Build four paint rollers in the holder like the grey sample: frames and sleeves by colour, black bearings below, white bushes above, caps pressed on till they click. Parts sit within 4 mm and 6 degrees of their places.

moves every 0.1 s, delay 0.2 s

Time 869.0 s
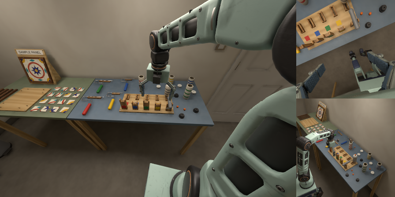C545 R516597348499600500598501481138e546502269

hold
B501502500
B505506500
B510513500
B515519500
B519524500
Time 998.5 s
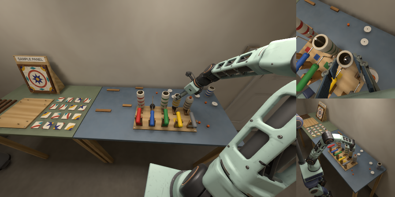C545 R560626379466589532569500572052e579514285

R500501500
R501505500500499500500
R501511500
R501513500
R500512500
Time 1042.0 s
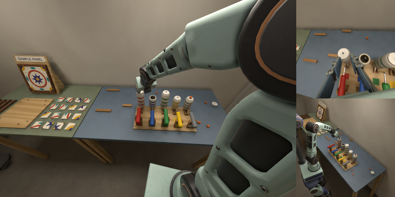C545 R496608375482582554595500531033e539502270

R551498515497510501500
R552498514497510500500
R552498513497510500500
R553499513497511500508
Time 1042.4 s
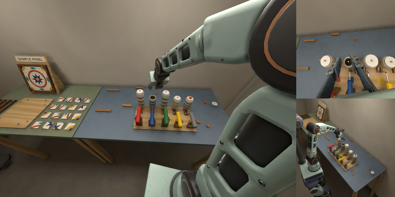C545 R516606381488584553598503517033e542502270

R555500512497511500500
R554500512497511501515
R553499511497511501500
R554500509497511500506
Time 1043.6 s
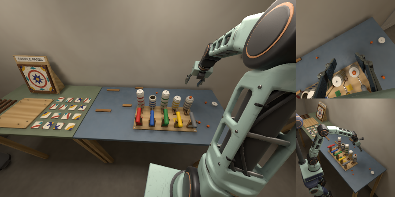C545 R586606395508591541595505470071e555508287

R553508503498510500500
R554510502497510500500
R553514502497510500500
R551517501498510500500
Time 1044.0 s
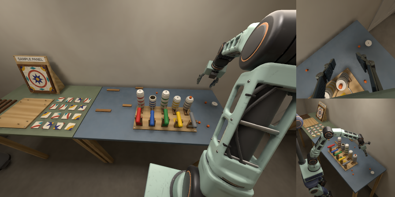C545 R609609397514593535590504456075e563514296

R548520500498510500500
R547525499498509500500
R541529499498508500500
R537533498498507500500
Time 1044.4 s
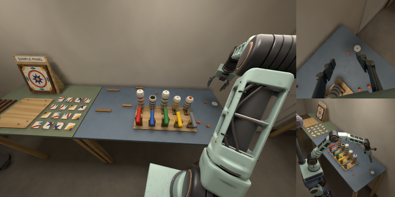C545 R631617397517594529582502442075e572524305

R530536499499506500500
R524540499500505500500
R516541500500503499500
R511541500500502499500
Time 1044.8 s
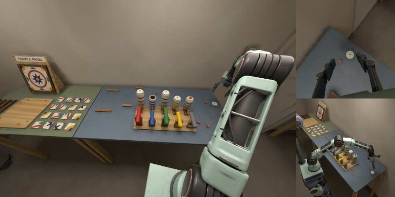C545 R645630397519595524576501435075e581536313

R506532500
R502520499
R500508499
R499503500
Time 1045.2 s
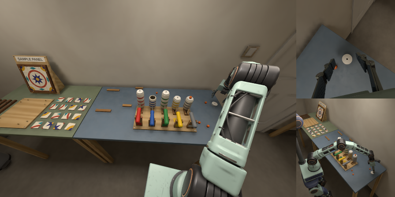C545 R650647397520595523574501433075e586545317

hold
hold
R500508500500500500494
R500517500500500500489
R500521500
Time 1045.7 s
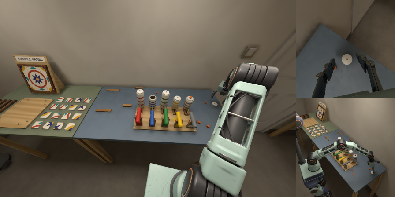C545 R650649397520595523574501433075e586546318

R500518500
R500513500
R500508500
hold
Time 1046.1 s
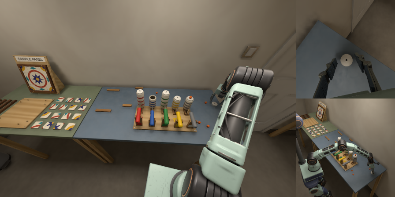C545 R650657397520595523574501433064e587549319

hold
R500500500500500500491
hold
hold
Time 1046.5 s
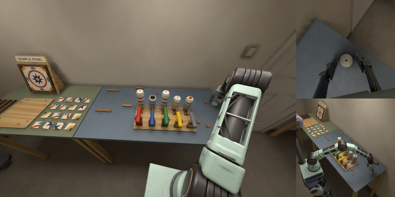C545 R650659397520595523574501433064e588550320

hold
R500500500500500500477
hold
hold
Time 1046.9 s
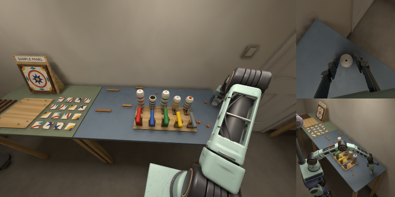C545 R650659397520595523574501433054e588550320

hold
hold
hold
hold
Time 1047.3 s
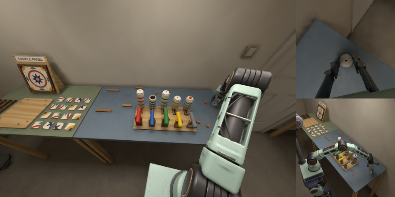C545 R650659397520595523574501433042e588550320

hold
R496490503500499500500
R490479507500497500500
R479471513500494500500
R469472518499492500500
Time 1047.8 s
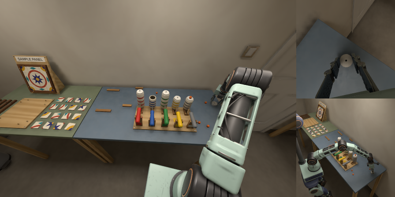C545 R650657397520595524574501433042e587550319

R462473522499490500500
R459476522500489500500
R457478521500488500500
R457481519500487501500
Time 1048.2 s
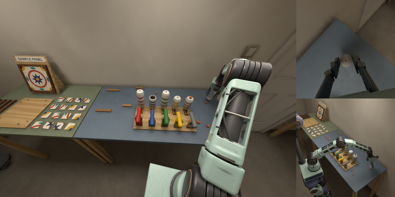C545 R635644406517595526583500444042e581543319

R454482517500486501500
R454482515500487500500
R453483513500487500500
R450484512500485501500
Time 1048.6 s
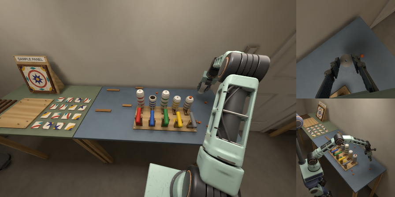C545 R615635413512595529592501461042e574538318

R451485508500485501500
R451485506500486500500
R450485503500486500500
R450486499499485501500
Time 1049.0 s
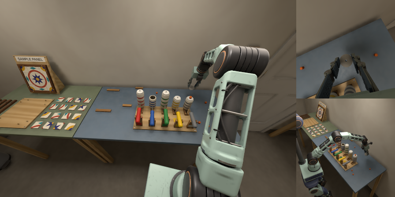C545 R594628417505595531598501482042e567533317

R450485496499485501500
R450485493500485500500
R450486489500485500500
R451486486500485501500
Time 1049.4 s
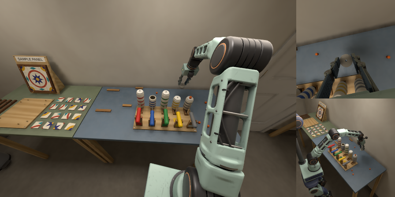C545 R572622416498595531600501504042e561527313

R453487484499485501500
R453488481499485501500
R455488479500486500500
R456488476500486500500
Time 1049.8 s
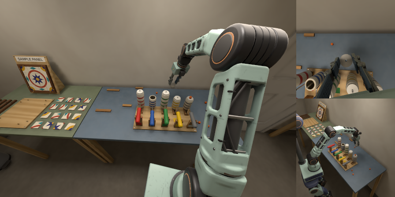C545 R550616409491595530596501527042e556520306

R456489474499486500500
R458491472499487501500
R460492470500487501500
R460494469500487501500
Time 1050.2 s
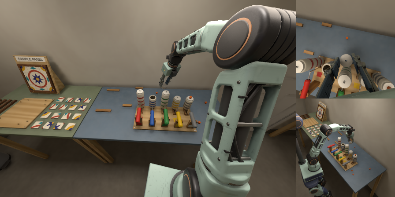C545 R531611398485595527589500546042e551514298

R466498472499489500500
R475503479499492500500
R484507486499495500500
R492508492
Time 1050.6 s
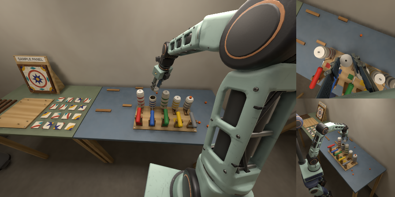C545 R516609386481595524579500561042e548509290

R497506497
R499502499500499501500
R500500500
R501500500500500500500
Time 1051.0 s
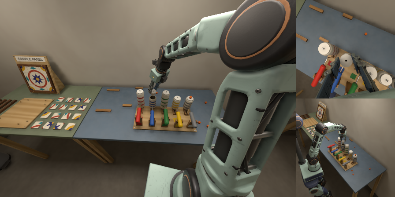C545 R513612382480595523577501563042e547509288

R500501500
R500507501
R501514501
R501516500501500500500
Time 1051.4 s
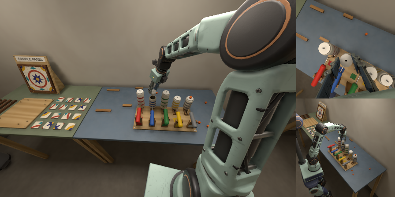C545 R513612382479595523577501564042e548509289

R500514499
R500513500
R499513501
R499513500
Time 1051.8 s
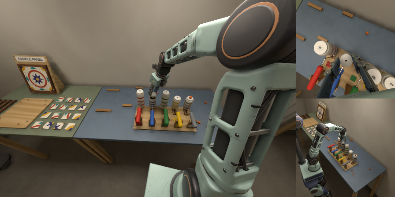C545 R513619383479595524577501564042e548510291

R500512500
R500511499
R500510499
hold
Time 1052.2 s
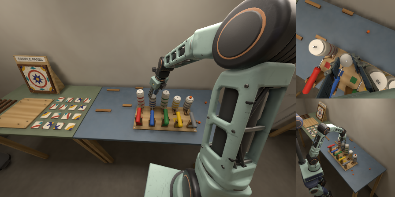C545 R513624383479595524577501564042e548511294

R501503499499500499500
hold
hold
R501501500
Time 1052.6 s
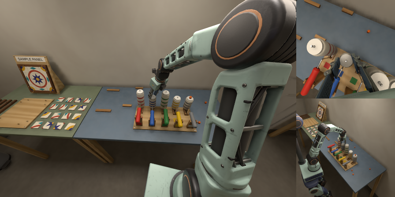C545 R513625383480595524577500564042e548512295

R500500500
R500499501500500500500
R501499500501500500522
hold
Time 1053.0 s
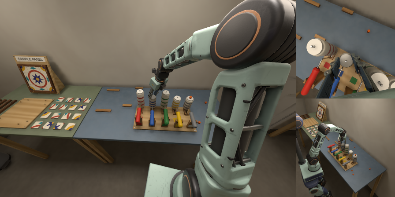C545 R513625383480595524577500564042e548512295

R500500500
hold
R500499501
R500490502500501500500
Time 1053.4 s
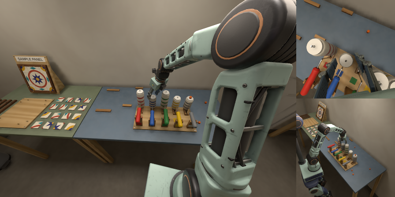C545 R513625383480595524577500564064e548511294

R501483505500502500500
R503484512500504500500
R506491520499507500497
R508502531499510500500
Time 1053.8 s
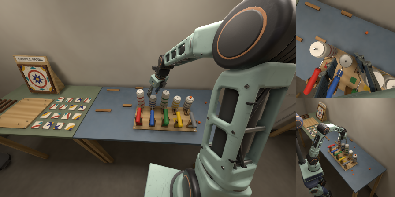C545 R513620384480595525578500562064e547511293

R509511538500512500491
R511520543501513500500
R512525543501514500492
R512528542501514500500
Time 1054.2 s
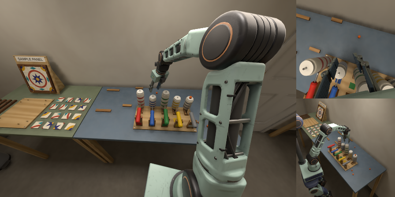C545 R516621396484595526586501551055e546516301

R511530542501514500497
R510532541501514500500
R510533540501513500500
R509533536501512500500
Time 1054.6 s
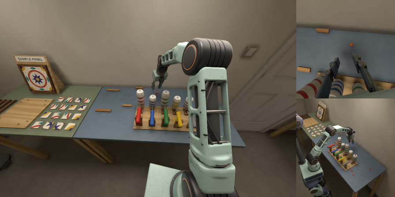C545 R521635417490595529595501530046e543529316

R508532530501510500500
R505526519501506500500
R502517509501503500500
R501507503
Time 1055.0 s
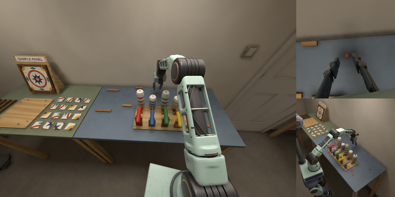C545 R525649431495595529599501514046e539546329

hold
hold
R500500500
R500502500500500500494
R500511500
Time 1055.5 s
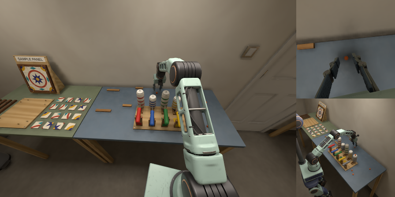C545 R525652432495595530599501513046e539550331

R500520501501499500490
R500523501
R500520500500500500500
R500512500
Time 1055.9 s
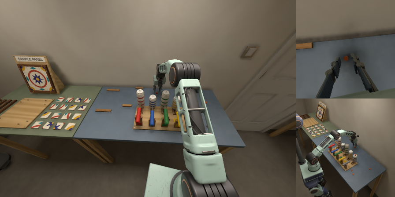C545 R525656432495595531599501513036e539552332

hold
hold
R500499500500500500493
hold
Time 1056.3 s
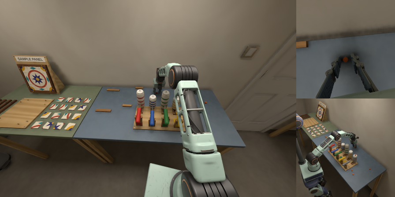C545 R525662432495595531599501513036e538555333

hold
hold
R500500500500500500471
hold
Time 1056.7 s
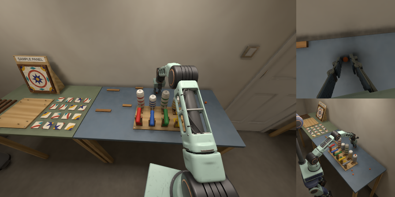C545 R525662432495595531599501513029e538555333

hold
hold
hold
hold
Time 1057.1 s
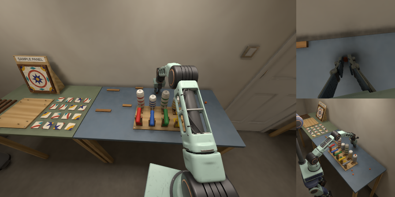C545 R525662432495595531599501513016e538555333

hold
hold
R500487499
R499472498
R498457495
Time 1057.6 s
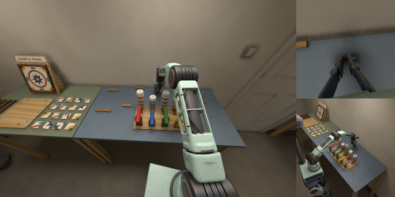C545 R525662432495595531599501513016e538555333

R497451492
R497449486
R495450480500499500500
R493457473
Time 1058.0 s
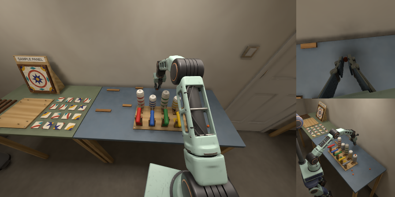C545 R524645430495595531599501513016e539545328

R491464466499498500500
R489472458
R488480452499498500500
R487487449499498500500
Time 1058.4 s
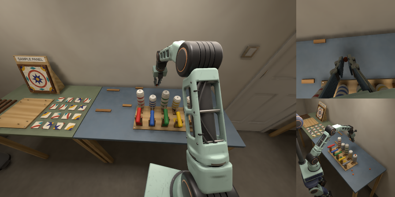C545 R522626419495595532599500515016e539528316

R487491448499498500500
R487494449499498500500
R488494454499498499500
R491496466
